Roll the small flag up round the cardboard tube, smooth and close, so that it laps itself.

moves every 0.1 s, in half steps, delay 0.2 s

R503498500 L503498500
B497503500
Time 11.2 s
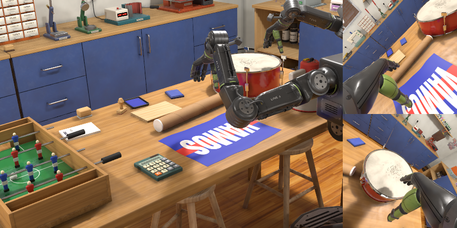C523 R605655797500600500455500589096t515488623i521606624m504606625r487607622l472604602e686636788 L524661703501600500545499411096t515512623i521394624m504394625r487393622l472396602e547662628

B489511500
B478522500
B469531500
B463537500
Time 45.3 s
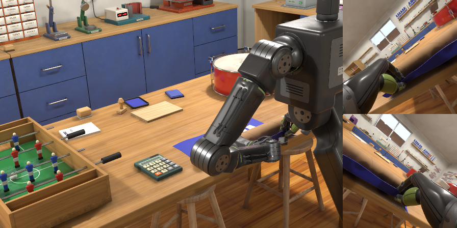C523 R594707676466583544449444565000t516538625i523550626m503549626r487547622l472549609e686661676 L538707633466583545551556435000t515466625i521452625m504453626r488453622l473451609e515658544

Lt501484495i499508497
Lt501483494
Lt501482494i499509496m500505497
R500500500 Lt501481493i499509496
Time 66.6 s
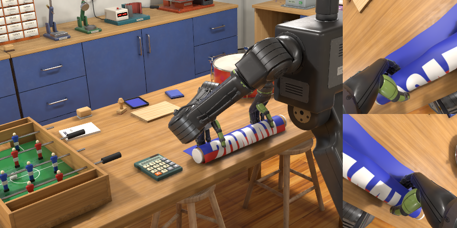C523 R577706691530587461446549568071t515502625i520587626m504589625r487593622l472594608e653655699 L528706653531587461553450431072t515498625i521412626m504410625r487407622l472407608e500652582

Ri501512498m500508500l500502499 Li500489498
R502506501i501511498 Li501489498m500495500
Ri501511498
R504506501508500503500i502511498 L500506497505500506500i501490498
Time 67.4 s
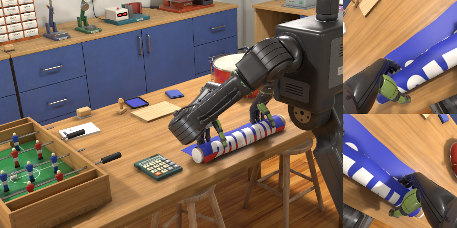C523 R577706691525591468444541572086t515498625i521599625m504599625r487596622l473594607e655655699 L528706653525591468556459428086t515503625i521401625m504402625r488403621l472404607e500652580

R507494491527500521500i499493501m500496500 L506496492527500521500i499507501m500503500
R506496492527500521500i499493502m500495500 L506498492527500521500i499507501
R506500492527500521500 L506500492527500521500
R506500492527500521500 L505500494527500521500
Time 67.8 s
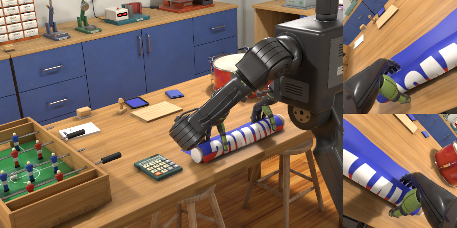C523 R578706691511599487440516578087t515498625i522600624m504599625r487596622l473594607e662656697 L528706653510599487560484422086t515503625i521401625m504403625r488403621l472404607e501653572

R506500492525500520500 L506500492527500521500
R508498493525500520500 L507498491527500521500
R509496489526500522500 L509498489527500521500e514508473
R506498492525500520500 L506498492524500518500
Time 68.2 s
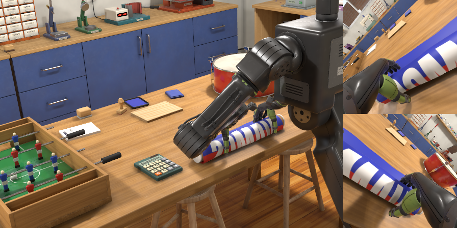C523 R579707690495600508439491579083t515498625i521596626m504596625r487596622l473594607e669658692 L528707652494600507561509421084t515503625i521404625m504404625r488403621l472404607e504656565

R500498500521500516500 L500498500521500516500
R490496510513500510500e498502499 L491496511513500510500
R484492521e488498509 L484492521505500504500
R482486524e487496513 L482484524
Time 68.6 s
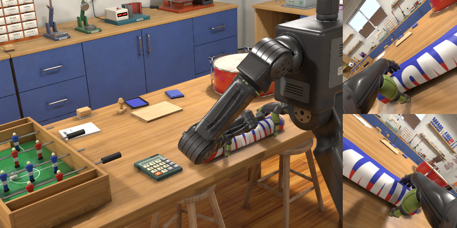C523 R579706689481595525442469575083t515498625i521596626m504596625r487596622l473594607e674660687 L529706652481595525559532425084t515503625i521404625m504404625r488403621l472404607e507658560

R485478519e489494514 L487478520
R488472516e490492513 L489472517
R489474517e490492513 L486472517
R487476520e489494514 L486476517
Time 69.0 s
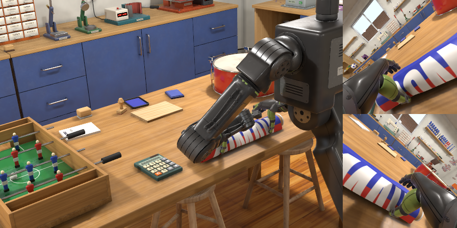C523 R575703694480594527442466574083t515498625i521596626m504596625r487596622l473594607e671659690 L525703656479594527558534426084t515503625i521404625m504404625r488403621l472404607e506657562

R484478521e487494513 L485478519
R484478521e486494512 L484478521
R484480521e486494512 L483480522
R483482522e486494512 L483482522
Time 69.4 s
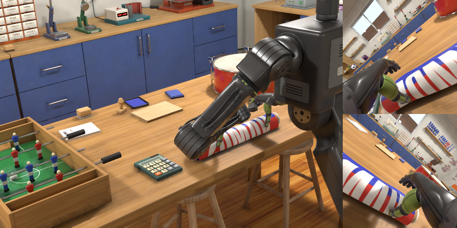C523 R572698698480594527442466575083t515498625i521596626m504596625r487596622l473594607e669658692 L522698661479594527558534426084t515503625i521404625m504404625r488403621l472404607e504656565

R483484522e486494512 L482482524
R487482520e489494511 L485482519
R489478514e490492510 L489478514
R494482508e492494507 L494482508
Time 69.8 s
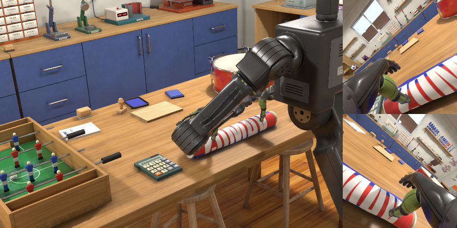C523 R568695704480594527442466575083t515498625i521596626m504596625r487596622l473594607e666656695 L518695666479594527558534426084t515503625i521404625m504404625r488403621l472404607e502654569

R499492502 L499490502
hold
R501496498
hold
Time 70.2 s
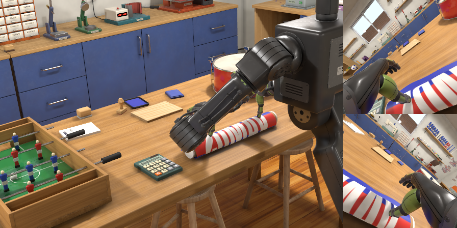C523 R566692706480594527442466575083t515498625i521596626m504596625r487596622l473594607e664655696 L516692668479594527558534426084t515503625i521404625m504404625r488403621l472404607e501653570

hold
R505504494492500494500t500497500i500503500m500503500r501503500l499505498 L505504494492500494500t500503500i500497500m500497500r500497500l500497498
R509510489483500486500 L509510489483500486500
R510512487476500482500 L510514487476500482500t500502500
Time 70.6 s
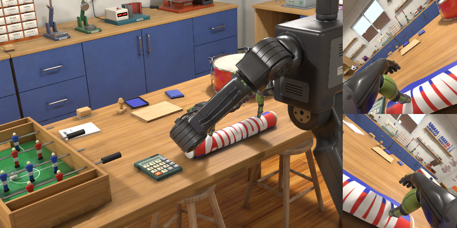C523 R566692706480594527443466575083t515498625i521596626m504596625r487596622l473594607e664655696 L516691668479594527558534426084t515503625i521404625m504404625r488403621l472404607e501653570

R511516486473500479500 L511516486473500479500
R511520486472500481500 L511518486472500478500
R510524487475500483500 L510522487475500480500
R507530491487500490500 L507530491486500489500e498498509
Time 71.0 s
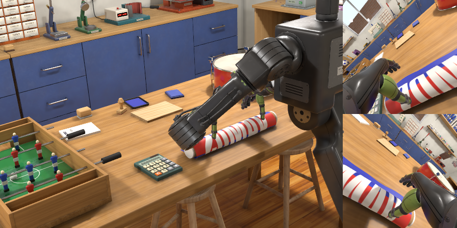C523 R569695703492599511440487579089t515495625i521599626m504599625r488599622l472599605e662654698 L519695665491599511561514422089t515506625i521401625m504401625r488401621l473404607e500652573

R505538494 L506540492
R504540495e503506492 L504542495502500501500
R502536497502500501500 L502534497
R500520500 L501518498
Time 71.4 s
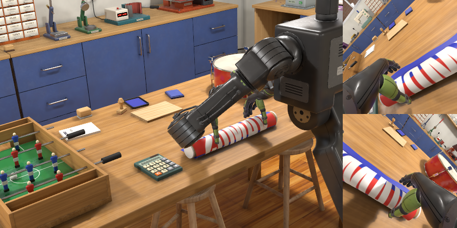C523 R570702700500600500439501579089t515495625i521599626m504599625r488599622l472599605e661655698 L520702663501600499561499421089t515506625i521401625m504401625r488401621l473404607e500652575

hold
hold
L500498500
Rt500505500i500495500m500494500r500495500l500495502 Lt500495500i500507500m500506500r500506500l499506502
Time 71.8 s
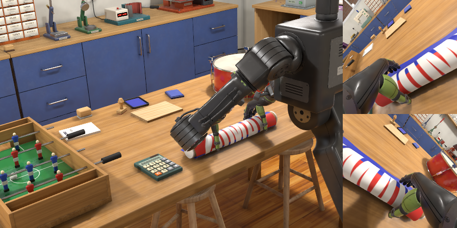C523 R570707700500600500439500579089t515495625i521599626m504599625r488599622l472599605e661656697 L521707662500600500561500421089t515506625i521401625m504401625r488401621l473404607e501654574

Rt500511500i500489500m500488500r500489500l500490504 Lt500489500i500513500m500512500r500512500l499512503
Ri500490499m500488500r500489500 Lt500489500i500512500m500512500r500512500l499513502
Rt500509499i500491499m500488500r500490500l500488502 Lt500490500i500512500m500512500r500512500l499508499
Rt500509500i500489500m500488500r500489500l500486501 Lt500490500i500513500m500512500r500512500
Rt500510500i500488500m500489500r500489500 Lt500490500i500505500m500511500r500510500
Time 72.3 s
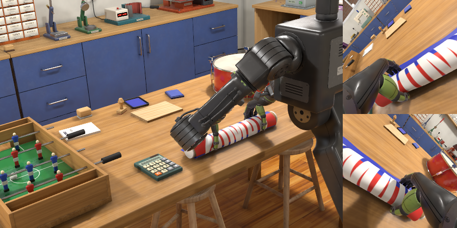C523 R570707700500600500439500579067t515505625i521587625m504587625r488588622l472590609e661656697 L521707663500600500561500421066t515495625i521414625m504413625r488413621l473420611e501654574

Rt500510500i500495500m500495500r500495499l500497500 Lt500490500i500505500m500505500r500505500l500502500
Rt500498500i500495500m500495500r500495499l500498500 Lt501499500i500501500m500500499r500506500l500504500
Rt500502500i500498500m500499500r500494500l500497500 Lt501494499i500504499m500502499l500504500
Rt500508499i500496499m500498499 Lt501488499i500506499m500503499
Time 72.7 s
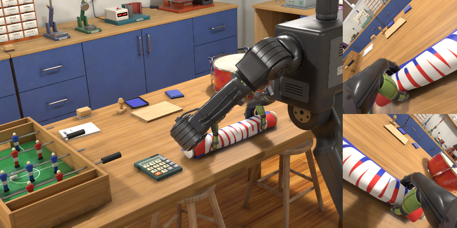C523 R570707700500600500439500579056t515509625i521579625m504579626r488579622l472579610e661656697 L521707663500600500561500421055t515492625i521422625m504422626r488421622l472421609e501654574

Rt500514499i500495499m500497499
Rl500498500 Lt501486500i500505500m500503500r500502499l500503500
Rt500514499i500494499r500497499
R504498498m500496499 Lt501485500i500506500l500502500
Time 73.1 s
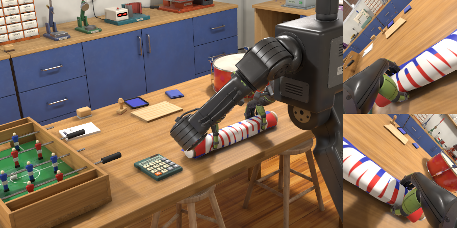C523 R570707700500600500439500579056t515507624i521578625m504577625r488577622l472577609e661656697 L521707663500600500561500421055t515494624i521424625m504423625r488423622l472423609e501654574

Ri500494500 Lt501485499r500501500
R503498500500500500500t500515500r500498499l501497500
hold
Lm500504499
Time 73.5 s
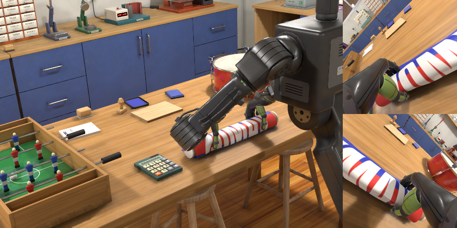C523 R571707700500600500439500579055t515507624i521577625m504577625r488577622l472576609e661656697 L521707663500600500561500421055t515493624i521424626m504423625r488422622l472423609e501654574

R503500500r500499500l500498500 L503500500500500500500t500485499i500507498
hold
Li500507499
Rl500500499
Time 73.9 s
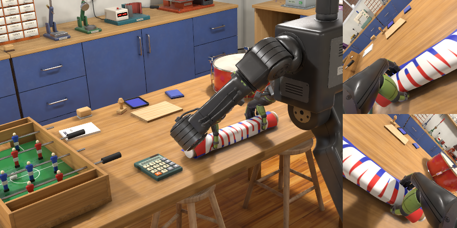C523 R571707700500600500439500579055t515507625i521577625m504577625r488577621l473575609e661656697 L521707663500600500561500421054t515493624i521424625m504423625r487422622l472423609e501654574

Ri499494499 L501498498
R503498500l500499500
R503496500498500499500 L501496498
R502490501495500496500 L500488500495500496500
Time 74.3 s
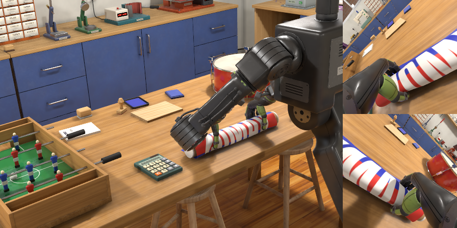C523 R571707700500600500439500579055t515507625i521577625m504577625r488577622l473576609e662656697 L521707663500600500561500421054t516493624i521424625m504423625r487422622l472423609e501654574

R499480502489500491500t501515499 L499478502489500491500
R498482503481500485500 L498482503481498485500
R498490503475500480500 L498490503475498480500
R496494505473500479500 L496494505473500479500
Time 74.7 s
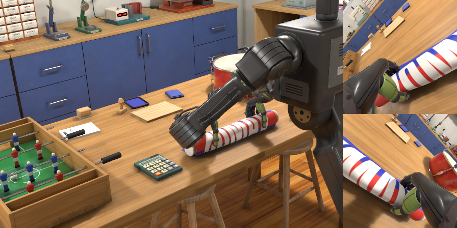C523 R571705700505600494439508579056t515507625i521578625m504577625r488577622l473575609e660655698 L521705663504600494561492421054t516493624i521424625m504423625r487422622l472423609e500653575

R496496505472500478500 L496496505473500479500
R496500505472502478500 L498498503472500478500
R496504505473502479500 L498502503472500478500
R496508505478500483500 L499508504476500482500
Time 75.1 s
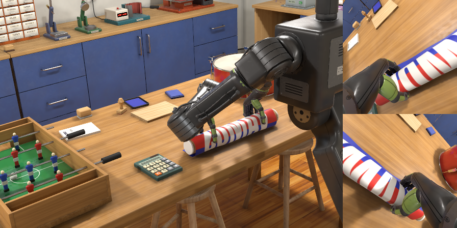C523 R571704701521594473442534574056t516507625i521578625m504577625r488577622l473575609e653653701 L520704663520594473558467425054t515493624i522424625m504423625r487422622l472424609e499650583

R499512502483500486500 L499512504482498484500
R500508500489500491500l500499500
L501500498497500498500
R501496498
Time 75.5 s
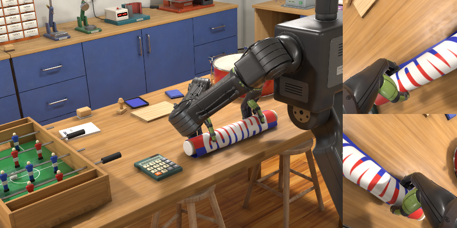C523 R571706701532585458448553567056t516507624i520577625m504577625r488578622l472575609e645652702 L520706664532585459552448432054t515493624i521424625m504423625r487422622l472424609e500650591

hold
hold
hold
Lt501485500
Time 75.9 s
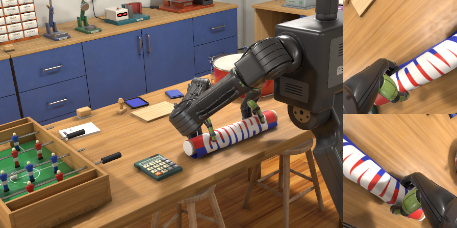C523 R571706701533585458448553567055t516507624i520577625m504577625r488577622l472576609e644652702 L520706663532585458551447433054t515493624i521424625m504423625r487422622l472423609e500650592

hold
hold
Lt501485499
Rl500499500
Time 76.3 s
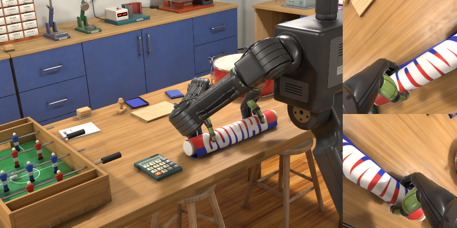C523 R570706701533585458448553567055t516507624i520577625m504577625r488578622l472576609e644652702 L520706664532585458551447433054t515493624i521424625m504423625r487422622l472423609e500650592

hold
hold
hold
hold
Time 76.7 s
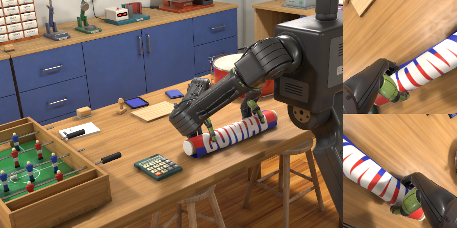C523 R571706701533585458448553567055t516507624i520577625m504577625r488577622l472576609e645652702 L520706664532585458551447432054t515493624i522424625m504423625r487422622l472423609e500650592

hold
hold
hold
hold
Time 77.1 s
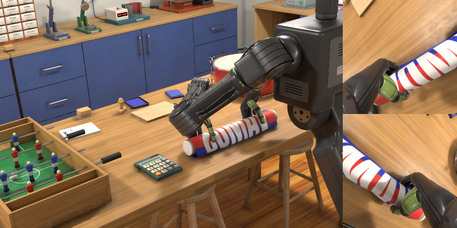C523 R570706701533585458448553567055t516507625i520577625m504577625r488577622l472576609e645652702 L520706664532585458551447432053t515492624i522424625m504423625r487422622l472423609e500650592

hold
hold
Rt500513500i500495500m500497500r500499500l500500501 Lt501487500i499505500m500503500r500501500l500501501
Rt500505501i500504501m500505501r500507501l500508501 Lt500495501i499496501m500495501r500493501l501496501
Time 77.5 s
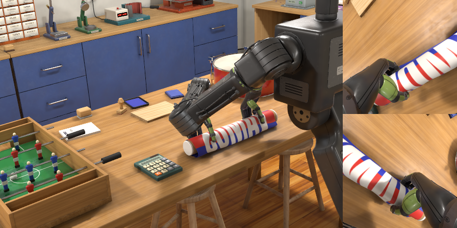C523 R570706701533585458448553567055t516508624i520577625m504577625r488577622l472576609e645652702 L520706664532585458551447432053t515492624i522424625m504423625r487422622l472423609e500650592

Rt499494500i500514500m500515500r500515500l500516498 Lt500505500i500485500m500485500r500485500l500484499
Rt499489500i500517500m500517500r500516500l500517496 Lt500510500i500482499m500482499r500484500l500483497
Ri501514499r500511499 Lt500511499i500485498r500489499
Ri501513499m501510500 Lt500506500i500489499l500495498
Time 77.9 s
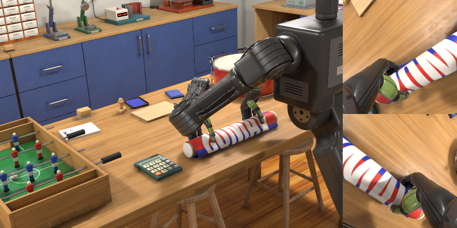C523 R570706701532585458448553567064t515506625i520584626m504586626r488588622l472589609e645652702 L520706664532585458551447433065t515493625i521414626m504413626r487411622l472410609e500650592

Ri501512498m501508499 Li500491499m500496500l500498499
Ri501512498m500508500r500501500l500501500 Li500492499m500497500
Ri501512498m500507500 Li500491499
Ri501512498 Lm500497501
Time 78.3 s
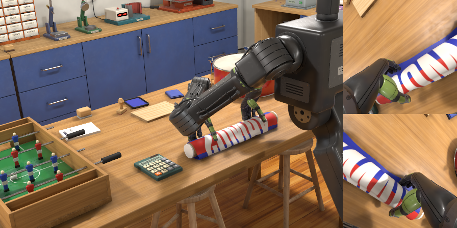C523 R570705701532585458448552567080t514498625i521592626m504594625r487596621l472597606e644652702 L520706664532585459552448432081t515502625i521407626m504405625r487404622l472403606e500650592

R503506500505500504500m500506500 L501504498505500504500
R505506496516500512500i501511497e526502500 L501502496515500514500i501491498e491500475
R508504493525502517500 L503500492522500520500i501492498m500498500
R509500492525502520500 L506498492527500521500
